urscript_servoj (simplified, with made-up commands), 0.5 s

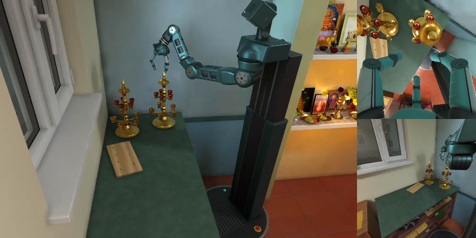R joints 69 73 73 30 -113 154, 329 -505 457, 0 0 -100, -92 39 0, 70, tips 0 -44 153, 37 22 152, -37 21 152. Torso joints 680. Base. Camera 947 925 1019, -40 -76 -51, -89 45 3
servoj([1.2052, 1.2773, 1.2753, 0.5310, -1.9700, 2.6901])
rq_move(135)
set_thumb([0.000, -0.044, 0.153])
set_index([0.037, 0.022, 0.152])
set_middle([-0.037, 0.021, 0.152])
set_torso([0.680])
set_base([0.000, 0.000, 0.0000])

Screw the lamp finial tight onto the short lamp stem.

halt
